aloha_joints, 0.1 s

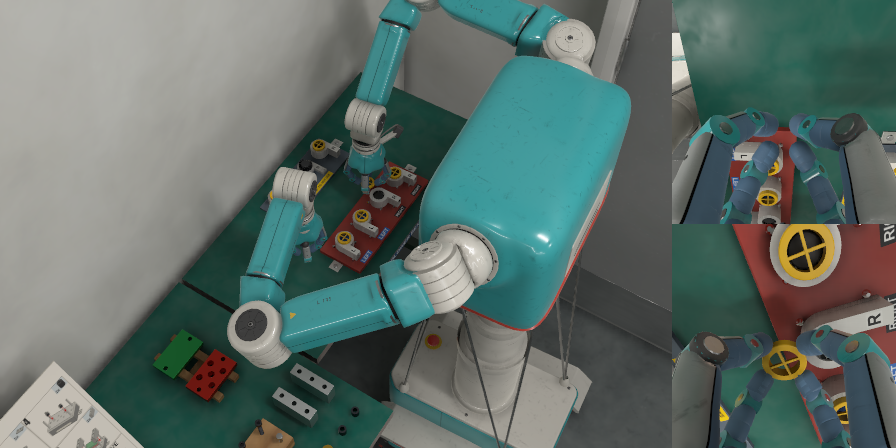R joints 98 27 -109 105 90 -54 -17, 367 -56 855, 1 0 -100, -38 92 0, 27, tips 0 -20 123, 21 0 123, 0 21 123, -20 0 123. L joints 56 52 -55 122 -104 98 119, 369 202 926, 0 0 -100, 73 68 0, 16, tips 0 15 123, 15 0 123, 0 -14 123, -15 0 123. Torso joints 467. Base. Camera -232 948 2415, 32 -46 -83, -86 -50 -6
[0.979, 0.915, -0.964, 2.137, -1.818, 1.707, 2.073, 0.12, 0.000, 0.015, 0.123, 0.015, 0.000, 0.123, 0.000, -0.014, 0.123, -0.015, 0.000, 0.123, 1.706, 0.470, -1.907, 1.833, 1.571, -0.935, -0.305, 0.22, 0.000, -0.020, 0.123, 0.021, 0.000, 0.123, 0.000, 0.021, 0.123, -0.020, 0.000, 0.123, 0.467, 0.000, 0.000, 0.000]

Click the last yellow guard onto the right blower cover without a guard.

[0.984, 0.914, -0.962, 2.138, -1.814, 1.710, 2.075, 0.13, 0.000, 0.015, 0.123, 0.015, 0.000, 0.124, 0.000, -0.014, 0.123, -0.015, 0.000, 0.123, 1.765, 0.458, -1.899, 1.928, 1.568, -0.933, -0.171, 0.10, 0.000, -0.018, 0.122, 0.019, 0.000, 0.122, 0.000, 0.017, 0.122, -0.018, 0.000, 0.122, 0.465, 0.000, 0.000, 0.000]
